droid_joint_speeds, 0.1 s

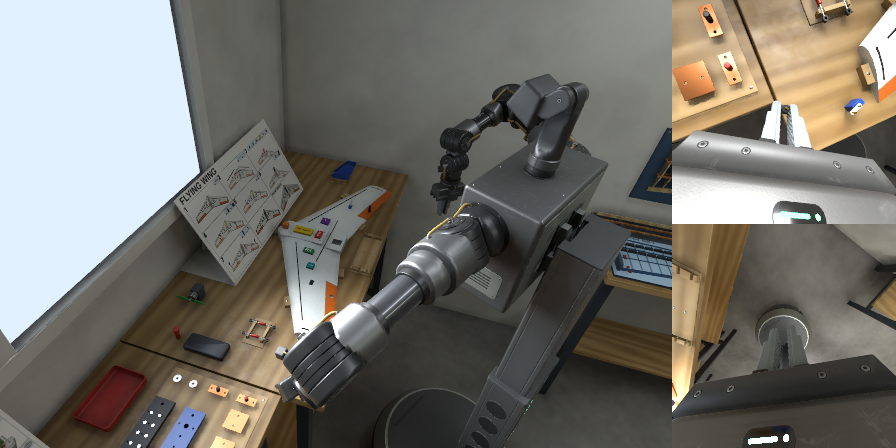R joints 95 43 -118 126 -67 -12 11, 398 -285 173, 1 0 -100, -37 -93 0, 12. L joints 55 92 -127 115 14 -20 -101, 288 539 70, 53 -4 -85, -9 -100 -1, 11. Torso joints 914. Base. Camera -218 922 1116, 54 -57 -62, -70 -72 4

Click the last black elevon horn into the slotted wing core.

[0.03, 0.03, -0.01, 0.19, -0.03, -0.09, 0.15, 0.89, -0.06, 0.06, -0.06, 0.05, 0.16, 0.02, -0.10, 1.00, 0.000, 0.000, 0.000, 0.00]
